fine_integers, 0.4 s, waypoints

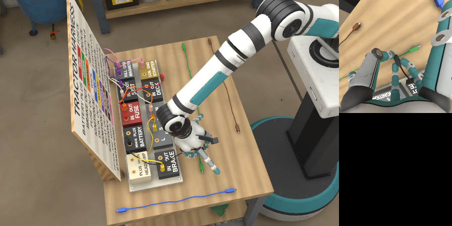R 572 193 68, -38 -1 -92, 92 1 -38, 23, tips 0 -17 147, 112 -36 130, 12 16 148, -12 16 148, -111 -36 131. Base. Camera 731 747 1171, -6 -55 -84, -98 18 -5
57237,19273,6754,-19965,-20167,4071,2254,0,-1744,14688,11246,-3643,12952,1232,1600,14767,-1242,1590,14772,-11128,-3613,13069,0,0,0

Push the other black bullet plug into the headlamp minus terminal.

57667,19284,7457,-20183,-20405,3625,794,0,-1779,14707,11323,-3656,12882,740,1498,14653,-714,1479,14577,-11298,-3656,12900,-1,1,0
